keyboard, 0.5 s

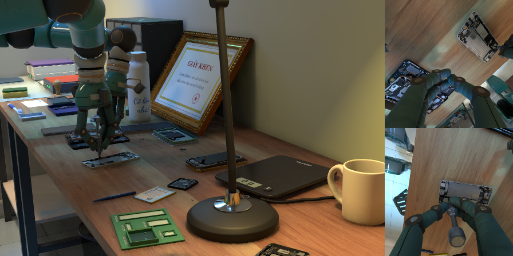R -232 335 1195, 0 100 0, 68 0 74, 3, tips 0 -9 145, 12 9 146, -12 13 145. L -231 335 1341, -20 95 -23, -33 -29 -90, 0, tips 0 6 145, 12 -4 146, -12 -3 146. Base. Camera 391, -1 25 97, 100 2 0

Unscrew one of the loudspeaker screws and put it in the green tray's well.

R> r4 x3 thumb 0 -2 2
